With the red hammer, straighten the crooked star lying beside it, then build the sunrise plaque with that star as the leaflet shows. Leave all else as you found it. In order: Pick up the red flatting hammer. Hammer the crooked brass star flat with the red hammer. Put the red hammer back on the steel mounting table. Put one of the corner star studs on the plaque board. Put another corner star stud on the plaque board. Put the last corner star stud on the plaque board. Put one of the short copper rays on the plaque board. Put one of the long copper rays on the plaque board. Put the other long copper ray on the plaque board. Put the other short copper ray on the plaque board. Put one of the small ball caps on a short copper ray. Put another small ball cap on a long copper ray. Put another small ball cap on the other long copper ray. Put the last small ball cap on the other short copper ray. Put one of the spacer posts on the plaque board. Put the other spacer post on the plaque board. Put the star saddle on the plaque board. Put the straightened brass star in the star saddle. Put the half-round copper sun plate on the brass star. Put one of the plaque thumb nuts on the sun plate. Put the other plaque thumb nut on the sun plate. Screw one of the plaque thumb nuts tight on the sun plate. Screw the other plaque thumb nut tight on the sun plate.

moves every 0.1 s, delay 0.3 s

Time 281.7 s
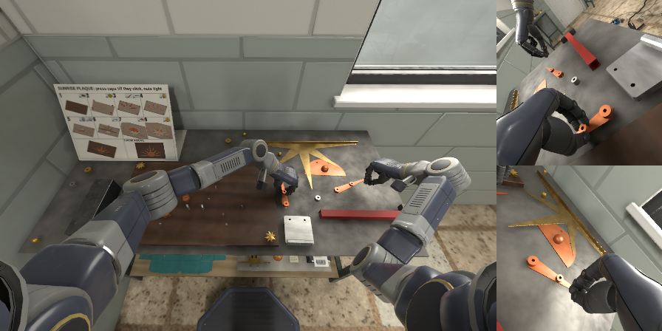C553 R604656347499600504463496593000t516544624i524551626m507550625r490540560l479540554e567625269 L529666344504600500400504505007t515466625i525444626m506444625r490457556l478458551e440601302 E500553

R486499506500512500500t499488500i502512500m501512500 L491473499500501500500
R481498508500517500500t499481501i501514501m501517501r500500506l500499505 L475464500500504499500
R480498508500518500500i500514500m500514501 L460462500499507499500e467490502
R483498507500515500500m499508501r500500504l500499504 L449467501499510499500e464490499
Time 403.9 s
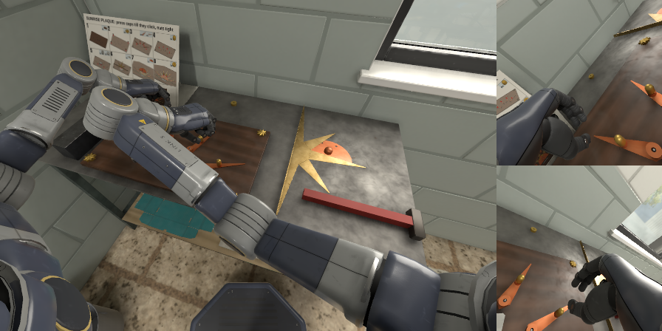C553 R464598347517597518569475568019t515530625i524564626m507564625r490540566l479539559e495592282 L422610390517597517431524432019t515470624i523436625m506436625r490460566l479461559e388572289 E500553

B498538422
B498539420
B498539418
B498539417
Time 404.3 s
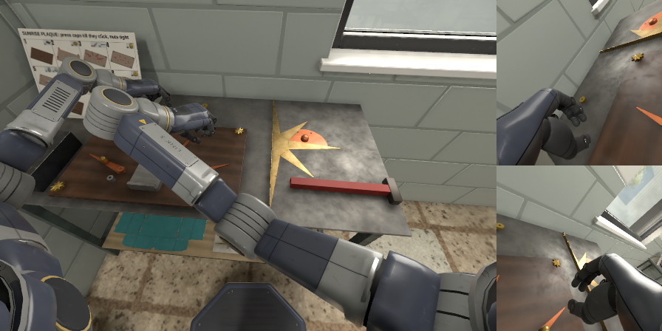C553 R464598347517597518569475568019t515530625i524564626m507564625r490540566l479539559e494592282 L422610390517597517431524432019t515470624i523436625m506436625r490460566l479461559e387572289 E500553

B498539417
B498539419
B497539420
B497538422
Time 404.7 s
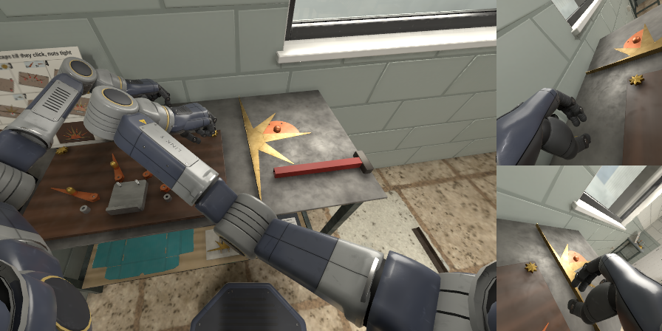C553 R464598347517597518569475568019t515530625i524564626m507564625r490540566l479539559e495592282 L422610390517597517431524432019t515470624i523436625m506436625r490460566l479461559e388572289 E500553

L501499498 B498536425
B498534429
B498532434
B498529439
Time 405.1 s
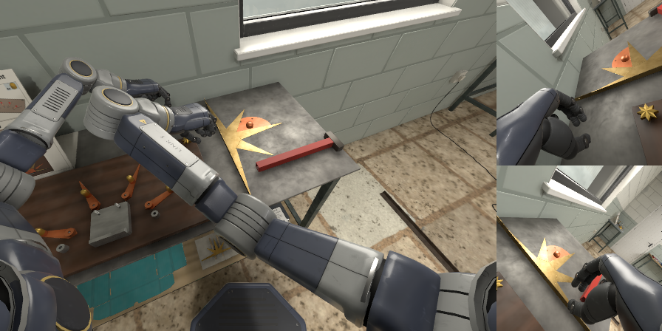C553 R464598347517597518569475568019t515530625i524564626m507564625r490540566l479539559e495592282 L422610390517597517431524432019t515470624i523436625m506436625r490460566l479461559e388572289 E500553

B498526444
B498524450
B498521457
B498517464
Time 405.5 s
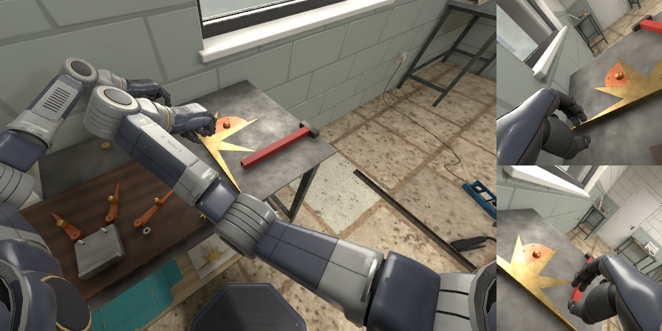C553 R464598347517597518569475568019t515530625i524564626m507564625r490540566l479539559e495592282 L422610390517597517431524432019t515470624i523436625m506436625r490460566l479461559e388572289 E500553

B499514471
B499510478
B499506486
hold
